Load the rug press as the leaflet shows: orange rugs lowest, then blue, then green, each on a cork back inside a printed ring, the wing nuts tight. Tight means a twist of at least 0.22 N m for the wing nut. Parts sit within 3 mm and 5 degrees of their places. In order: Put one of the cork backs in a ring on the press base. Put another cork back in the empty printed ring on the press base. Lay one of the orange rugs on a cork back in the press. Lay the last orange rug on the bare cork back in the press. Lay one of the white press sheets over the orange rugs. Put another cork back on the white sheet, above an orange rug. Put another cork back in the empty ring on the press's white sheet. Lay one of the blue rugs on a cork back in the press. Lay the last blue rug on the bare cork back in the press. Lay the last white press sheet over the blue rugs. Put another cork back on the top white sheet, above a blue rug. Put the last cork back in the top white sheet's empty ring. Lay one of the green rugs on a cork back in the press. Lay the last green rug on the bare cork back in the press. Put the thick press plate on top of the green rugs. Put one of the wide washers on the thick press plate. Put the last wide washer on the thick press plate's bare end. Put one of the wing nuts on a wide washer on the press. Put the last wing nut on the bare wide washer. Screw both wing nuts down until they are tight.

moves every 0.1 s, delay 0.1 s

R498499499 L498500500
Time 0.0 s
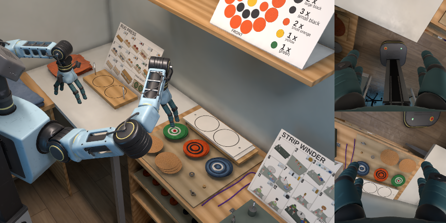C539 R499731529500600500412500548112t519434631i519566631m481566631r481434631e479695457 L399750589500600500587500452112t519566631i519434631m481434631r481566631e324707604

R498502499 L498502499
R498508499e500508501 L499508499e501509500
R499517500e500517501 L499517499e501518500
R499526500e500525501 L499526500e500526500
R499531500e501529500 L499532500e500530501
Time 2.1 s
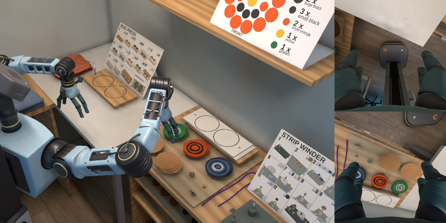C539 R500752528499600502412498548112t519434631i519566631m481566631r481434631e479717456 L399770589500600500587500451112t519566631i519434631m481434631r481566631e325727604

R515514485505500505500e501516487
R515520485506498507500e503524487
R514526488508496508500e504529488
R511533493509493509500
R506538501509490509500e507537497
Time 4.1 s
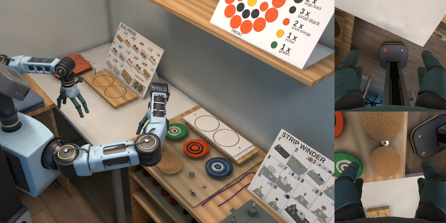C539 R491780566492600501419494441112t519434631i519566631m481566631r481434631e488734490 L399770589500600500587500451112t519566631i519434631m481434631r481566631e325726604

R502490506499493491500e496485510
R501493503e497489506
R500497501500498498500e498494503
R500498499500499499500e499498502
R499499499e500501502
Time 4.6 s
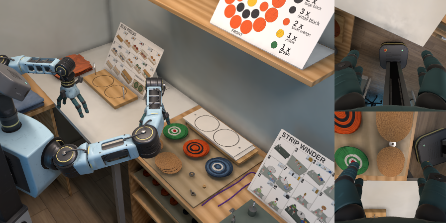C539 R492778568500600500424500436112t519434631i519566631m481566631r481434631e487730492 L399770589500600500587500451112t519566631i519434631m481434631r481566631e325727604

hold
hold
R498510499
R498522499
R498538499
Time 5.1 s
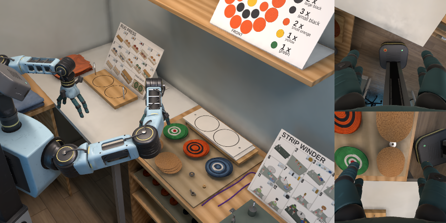C539 R492779568500600500424500435112t519434631i519566631m481566631r481434631e487730492 L399770589500600500587500451112t519566631i519434631m481434631r481566631e325726604

R498547500
R498546499500501500500
R498537499
R498522499
hold
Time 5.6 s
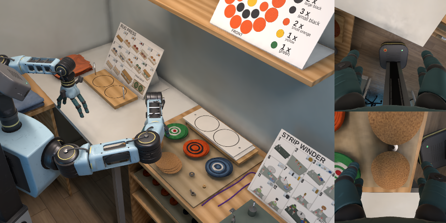C539 R492798568500600499423500436112t519434631i519566631m481566631r481434631e488737492 L399770589500600500587500451112t519566631i519434631m481434631r481566631e324726604

hold
R499499499
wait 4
R498498499
hold
hold
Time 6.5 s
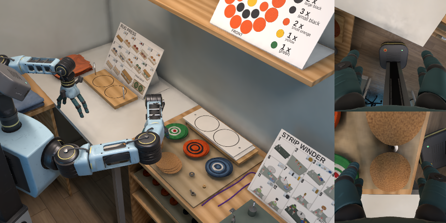C539 R492798568500600500423500436112t519434631i519566631m481566631r481434631e488737491 L399770589500600500587500451112t519566631i519434631m481434631r481566631e325727604

hold
R499509500500499500500
R499519500e499502504
R499525500
R499524500
R499515499
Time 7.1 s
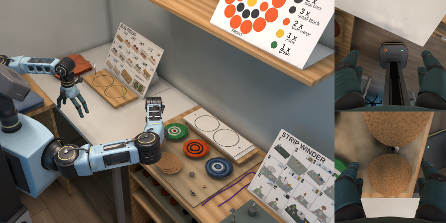C539 R492805568500600499424500435112t519434631i519566631m481566631r481434631e488738492 L399770589500600500587500451112t519566631i519434631m481434631r481566631e325727604

hold
R499502499
Rt500505500i500495500m500495500r500505500
hold
Rt500505500
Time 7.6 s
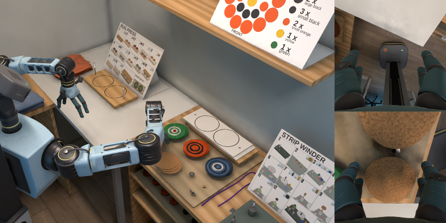C539 R492808568500600500424500436112t519435631i519565631m481565631r481435631e488739492 L399770589500600500587500451112t519566631i519434631m481434631r481566631e325727604

Rt500501500i500499500m500499500r500501500
Rt500503501i500494502m500494502r500506502
Rt500503501i500494502m500493502r500507502
Rt500504501i500493502m500492502r500508502
hold
Rt500502500
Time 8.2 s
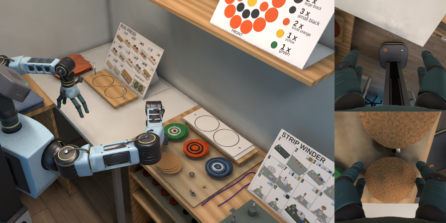C539 R492808568500600500424500436097t519443632i519555633m481560632r481440632e488739492 L399770589500600500587500451112t519566631i519434631m481434631r481566631e325727604

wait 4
R499499499
R499497499
R499490499
R499482499
R498476500
R498476500
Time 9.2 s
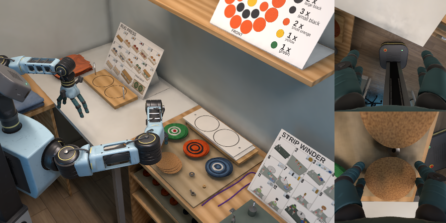C539 R492804568500600500424500436094t519444632i519554634m481560632r481440632e488738492 L399770589500600500587500451112t519566631i519434631m481434631r481566631e325727604

R498483500
hold
hold
hold
R497490506
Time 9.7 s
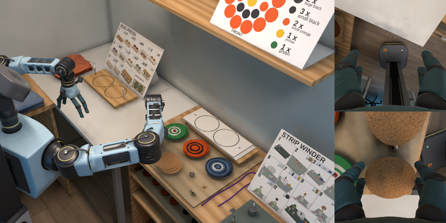C539 R492799568500600500424500436094t519444632i519554634m481560632r481440632e488737492 L399770589500600500587500451112t519566631i519434631m481434631r481566631e325727604

R493482514
R488476529501505500500
R483475541501509500500
R479476549500512499500
R478476553500511499500
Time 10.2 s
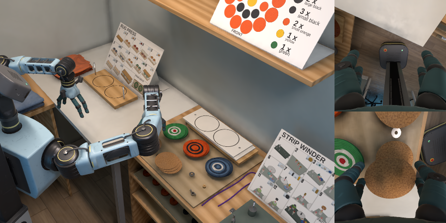C539 R487791581500600500418500442094t519444632i519554634m481560632r481440632e485734504 L399770589500600500587500451112t519566631i519434631m481434631r481566631e325727604

R477477554500511499500
R478477552501510499500e465491554
R481481544501509499500
R485484533501507499500
R491491519
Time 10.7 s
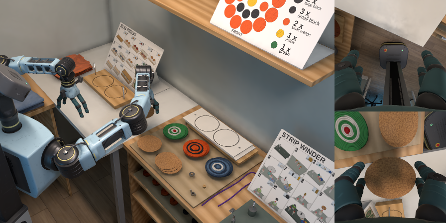C539 R479782600500600499411500454094t519444632i519554634m481560632r481440632e474731522 L399770589500600500587500451112t519566631i519434631m481434631r481566631e325727604

hold
R499499502
R500499499501500500500
hold
hold
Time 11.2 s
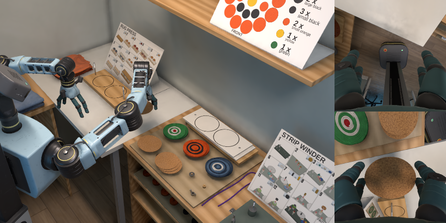C539 R478781604500600500410500456094t519444632i519554634m481560632r481440632e469730528 L399770589500600500587500451112t519566631i519434631m481434631r481566631e325727604

R499500499 B506505505
B516513512
B527522521
B535530528
B542536533
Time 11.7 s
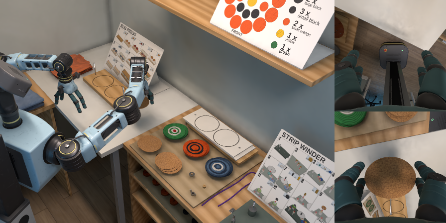C539 R470781623500600500413500451094t519444632i519554634m481560632r481440632e464731547 L391770603499600500590500456112t519566631i519434631m481434631r481566631e316727614

B546540536
B546540537
B544538535
R499498497 B539533531
B531527525
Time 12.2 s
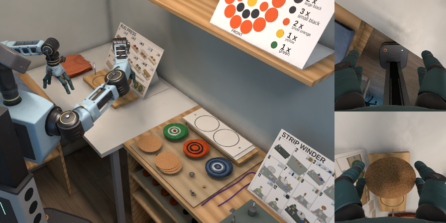C539 R444781666500600500420500440094t519444632i519554634m481560632r481440632e450730589 L369770637500600500595500468112t519566631i519434631m481434631r481566631e294727637

B521518517
B510509508
hold
hold
hold
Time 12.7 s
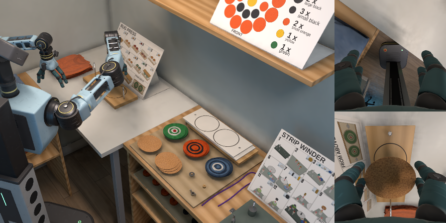C539 R438780675500600500422500438094t519444632i519554634m481560632r481440632e445730598 L363770643500600500596500471112t519566631i519434631m481434631r481566631e288727642

hold
hold
hold
hold
hold
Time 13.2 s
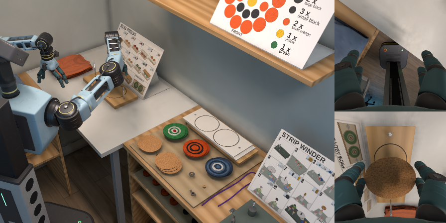C539 R437781675500600500422500438094t519444632i519554634m481560632r481440632e445731599 L363770644500600500596500471112t519566631i519434631m481434631r481566631e288727642

hold
hold
R499510499
R499521498
R500536498
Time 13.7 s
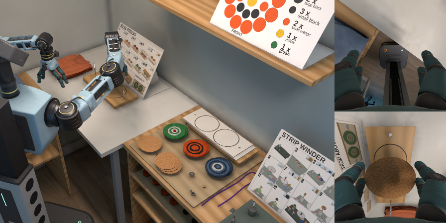C539 R437784675500600500422500438094t519444632i519554634m481560632r481440632e445732599 L363770644500600500596500471112t519566631i519434631m481434631r481566631e288727642

R501545498
R500544498
R499536498500501500500
R499521498
hold
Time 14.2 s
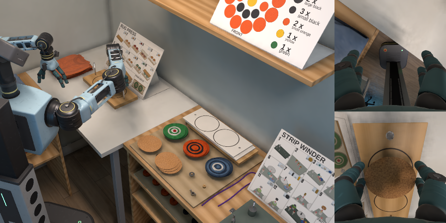C539 R438801675500600500421500438093t519444632i519554634m481560632r481440632e447740599 L363770644500600500596500471112t519566631i519434631m481434631r481566631e288727642

hold
hold
R500506498500499500500
R500512498
R500515498e498505501 Le501500500
R500514498
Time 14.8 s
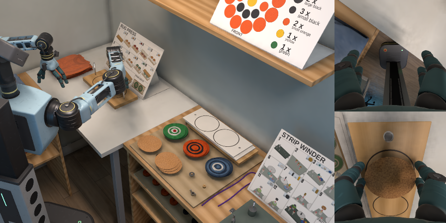C539 R438804675500600500422500438093t519444632i519554634m481560632r481440632e447741599 L363770644500600500596500471112t519566631i519434631m481434631r481566631e288727642

R500509499t500497500i500503499m500496501r500503501
Rt500493499i500508498m500502500r500498500
Rt500491499i500512498m500505500r500495500
Rt500493499i500510498m500506499r500495499
hold
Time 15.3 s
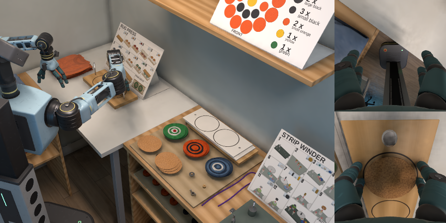C539 R438807675500600500422500438109t519437631i519562632m481563632r481437632e447742599 L363770644500600500596500471112t519566631i519434631m481434631r481566631e288727642

hold
R499497498m500501500r500499500
R499495498
hold
R500497499
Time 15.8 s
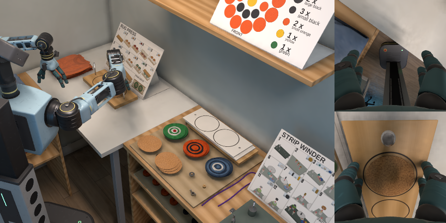C539 R438806675500600500422500438112t519434631i519566631m481567631r481434631e447742599 L363770644500600500596500471112t519566631i519434631m481434631r481566631e288727642

hold
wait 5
R500500498
hold
hold
hold
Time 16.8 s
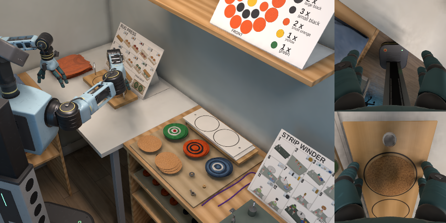C539 R438806675500600500422500438112t519434631i519566631m481567631r481434631e447742599 L363770644500600500596500471112t519566631i519434631m481434631r481566631e288727642

R499486499 L488503505500496500500t500494500i500506500m500506500r500494500
R499470498 L475507512500490499500t500488500i500512500m500512500r500488500
R502449493 L456512521500483498500t500488500i500512500m500512500r500488500
R505437487500502500500e509470489 L443515527499477498500t500489500i500511500m500511500r500489500
R510445477500512500500e518473481 L440516528498470497500t500496500i500503500m500503500r500497500
R515463468500524500500e525480475 L447514524498464497500t500493500i500510501m500510501r500490501
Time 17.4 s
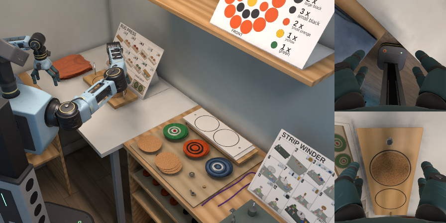C539 R439789672500600500421500439112t519434631i519566631m481567631r481434631e451732595 L348774651502600499600498492089t519552631i519447631m481447631r481553631e270731639

R522482457500535500500 L465510516498460497500t500496500i500504500m500504500r500496500
R528493449499541501500 L483505508497458498500
R532498443499543501500 L495501502497458498500t500498500i500502500m500502500r500498500
R532500440499544501500 L499500500496458498500t500488500i500516500m500516500r500484500
R532500439499544501500 L499499499496458497500t500500499i500501500m500501500r500499500
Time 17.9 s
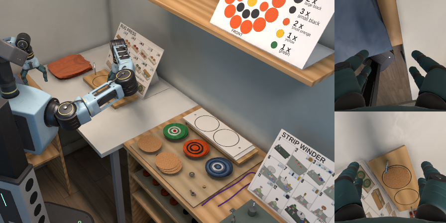C539 R450782653500600501401501488112t519434631i519566631m481567631r481434631e467730575 L337778657508600498586494550078t519547631i519452632m481452632r481548632e260734635

R531500438499544501500e525505441 L499499499495458497500t500502500i500498499m500498499
R531500439499544501500 L499499499495458497500i500493499m500493499r500507499
R531500439499544501500 L499500499494458497500
R531500439498544501500 L499500499493458497500t500501500e494499496
R531500439498543500500 L499500500493459497500
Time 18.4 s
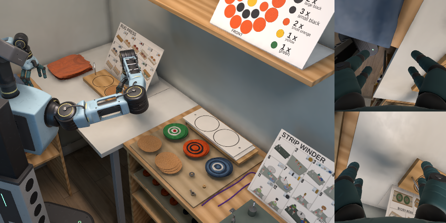C539 R463782627500600502414499551112t519434631i519566631m481567631r481434631e476735548 L337778657514599497539497592077t519547631i519453631m481453631r481547631e257734633

R531500439498544500500 L499500499492459497500
R531500440499544500500 L499499499492459497500
R531500440499544500500 L499499499491458497500
R531500439499544500500 L499499500491459497500
R531500439499544500500 L499500500490459498500e495497496
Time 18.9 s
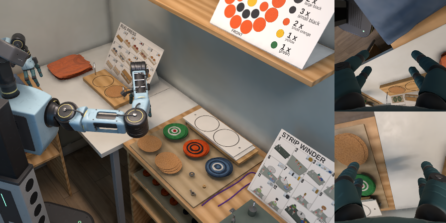C539 R477782601500600501463499593112t519434631i519566631m481567631r481434631e474745524 L337777657521598496478509597078t519547631i519453631m481453631r481547631e255735631

R531500439499544501500e482524456 L498500500490459498500
R531501439499544501500e480517459 L498500499489459498500
R531501439498544500500e479509462 L499500499489459498500
R531501439498544500500e477499462 L499500499488460498500
R530500440498544500500e476490463 L499500500489462498500
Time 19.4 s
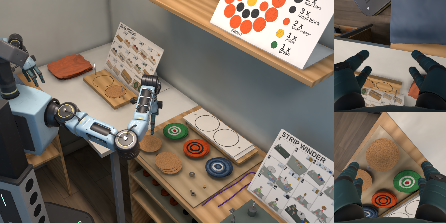C539 R490783576499600501527499596112t519434631i519566631m481567631r481434631e465751505 L337778657526596495426523564078t519547631i519453631m481453631r481547631e252734629

R528501446499544500500e478480468 L498500500490469498500
R524505452499542499500e479475472 L498500499493477498500
R521518459499533499500 L499499499496487499500
R517532465499522499500
R512540476
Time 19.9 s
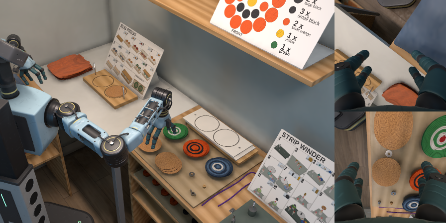C539 R502787554499600501576500565112t519434631i519566631m481567631r481434631e456744493 L337778657530595495409531528078t519547631i519453631m481453631r481547631e251734628

R506538487 L499500500
R501525495 L499500500500500500500
hold
hold
hold
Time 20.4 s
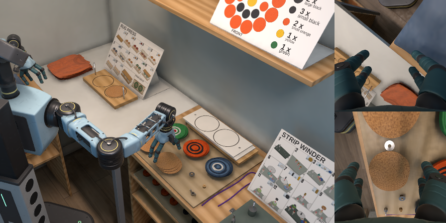C539 R504799550500600500580500560112t519434631i519566631m481567631r481434631e454745492 L337778657530595494409531528078t519547631i519453631m481453631r481547631e251734628

hold
hold
hold
R499499500 L498500499
hold
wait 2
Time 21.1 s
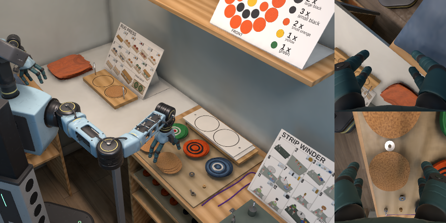C539 R504799550500600500580500561112t519434631i519566631m481567631r481434631e454745492 L337778657530595495409531528078t519547631i519453631m481453631r481547631e251734628

R498509500500503500500 L499499499
R498519500500505500500
R498525500
R498524500
R498516500
Re499504499
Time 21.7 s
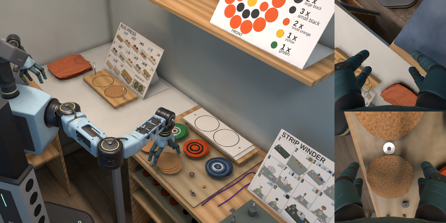C539 R503807550500600500582500557112t519434631i519566631m481567631r481434631e455745492 L337777657530595494409531528078t519547631i519453631m481453631r481547631e251734628

R499501499
Rt500505500i500495500m500494500r500505500
hold
Rt500505500i500495500r500505500
Rt500501500i500499500m500499500r500501500 L499500499
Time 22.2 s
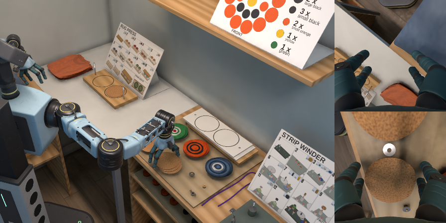C539 R503808550500600500582500557107t519439631i519562631m481562631r481438631e455746492 L337777657530595495409531528078t519547631i519453631m481453631r481547631e251734628

Rt500504501i500494502m500494502r500506502
Rt500504501i500493502m500493502r500507502
Rt500505501m500493502r500508502
hold
Ri500498500
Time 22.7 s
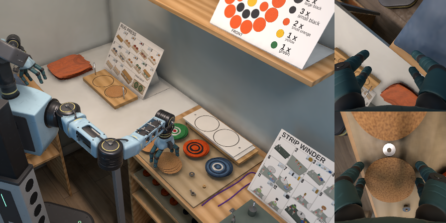C539 R503808550500600500582500557093t519445632i519554633m481560632r481440632e455746492 L337778657530595494409531528078t519547631i519453631m481453631r481547631e251734628

R499499500
R499498500i500499500
R499491500t500496499i500506498m500499499r500501499
R499482500i500506498
R499476499m500498499
R499476499r500502500
R499484498m500497500
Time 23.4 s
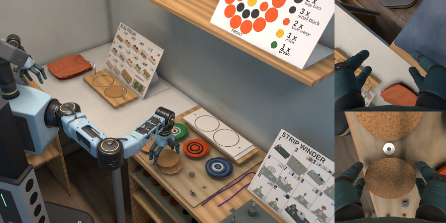C539 R503802550500600500582500557101t519441631i519558631m481561630r481439630e454745491 L337778657530595494409531528078t519547631i519453631m481453631r481547631e251734628

R499492499r500503501
Rm500497501
Rr500504501
Rm500497502
R499497499m500496502
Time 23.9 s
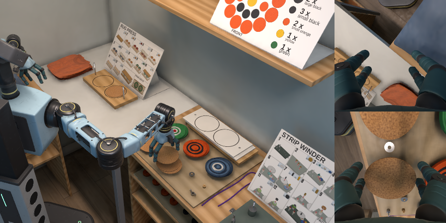C539 R503799550500600500582500557102t519441631i519559631m481561630r481440631e454744491 L337778657530595494409531528078t519547631i519453631m481453631r481547631e251734628

R499486499r500504501
R499473501
R493460510m500495501r500505501e506499506
R487455521e512499511
R478463536500501500500e517499517
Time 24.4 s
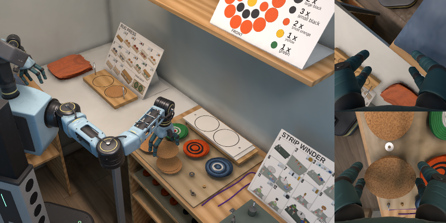C539 R502788553500600500582500557102t519441631i519559631m481560631r481440631e456744493 L337777657530595495409531528078t519547631i519453631m481453631r481547631e251734628

R471477547m500495501e521498523
R466490554500502500500r500505502e524499528
R464496557
R463498558m500494501r500506502
R463498558500501501500
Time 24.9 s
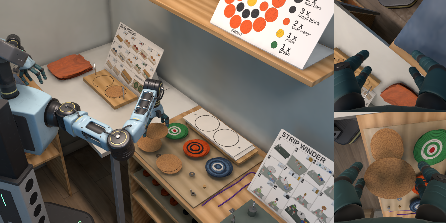C539 R488782576501600500583500555102t519441631i519559631m481560631r481440631e466743505 L337778657530595495409531528078t519547631i519453631m481453631r481547631e251734628

R464499558
R464499558501501501500
R463499558501501500500r500507502
R463499558501502500500m500494502
R463499557
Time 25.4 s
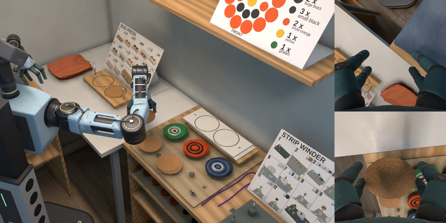C539 R473782601500600499585500553102t519441631i519559631m481560631r481440631e475742527 L337778657530595495409531528078t519547631i519453631m481453631r481547631e251734628

R464499558r500507501
R464499558501501500500m500493502r500507501
R464499558e496497564
R463499558501502500500r500507501
R463498558m500492502
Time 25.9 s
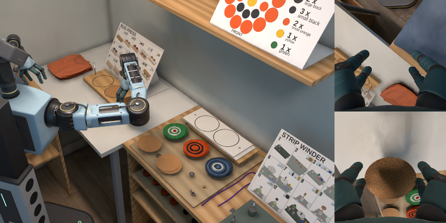C539 R458781626500600499586501552102t519441631i519559631m481560631r481441631e476742554 L337778657530595495409530528078t519547631i519453631m481453631r481547631e251734628

R464499558
R464499558502501500500
R464499558
R464499557502501500500m500491502
R464499557501501499500r500508502
